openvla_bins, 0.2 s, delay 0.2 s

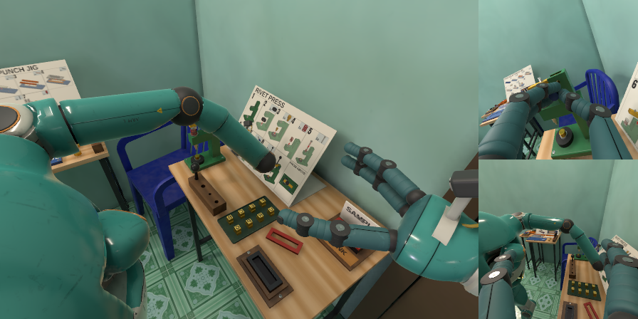R 110 31 307, -71 -40 59, 70 -47 53, 126, tips 0 -75 146, 12 74 147, -12 74 147. L -70 -118 887, -63 -53 57, 66 1 75, 0, tips 0 8 145, 12 -4 145, -12 -14 146. Base. Camera 670, 0 -77 -63

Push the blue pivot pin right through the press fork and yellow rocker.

128 128 128 128 128 128 255 128 128 128 128 128 128 128 128 128 125 125 132 128 128 128 0 128 128 128 128 128 128 128 128 128 128 128 128
